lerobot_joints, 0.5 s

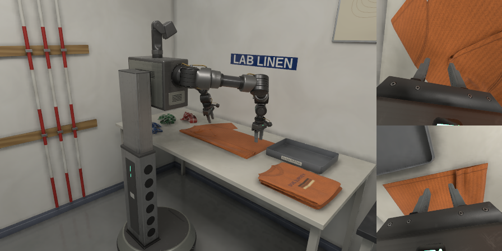R joints 84 42 -115 76 -58 1 36, 569 -399 94, 5 1 -100, -100 0 -5, 45. L joints 83 7 -118 67 -51 -16 -104, 659 110 92, 37 0 -93, -90 -25 -36, 46. Torso joints 851. Base. Camera -872 -1258 736, 64 69 -32, 73 -68 1
{"right_j1.pos": 84.2, "right_j2.pos": 41.7, "right_j3.pos": -115.4, "right_j4.pos": 76.3, "right_j5.pos": -57.8, "right_j6.pos": 0.8, "right_j7.pos": 36.1, "right_grip.pos": 41, "left_j1.pos": 82.6, "left_j2.pos": 7.3, "left_j3.pos": -117.6, "left_j4.pos": 67.1, "left_j5.pos": -50.9, "left_j6.pos": -15.7, "left_j7.pos": -103.8, "left_grip.pos": 42, "t1.pos": 850.6, "forward.pos": 0.0, "left.pos": 0.0, "turn_left.pos": 0.0}

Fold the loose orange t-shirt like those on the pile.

{"right_j1.pos": 88.2, "right_j2.pos": 43.8, "right_j3.pos": -113.6, "right_j4.pos": 81.1, "right_j5.pos": -60.6, "right_j6.pos": -1.1, "right_j7.pos": 37.8, "right_grip.pos": 41, "left_j1.pos": 85.9, "left_j2.pos": 9.6, "left_j3.pos": -114.0, "left_j4.pos": 73.0, "left_j5.pos": -55.7, "left_j6.pos": -16.9, "left_j7.pos": -96.1, "left_grip.pos": 42, "t1.pos": 850.5, "forward.pos": 0.0, "left.pos": 0.0, "turn_left.pos": 0.0}
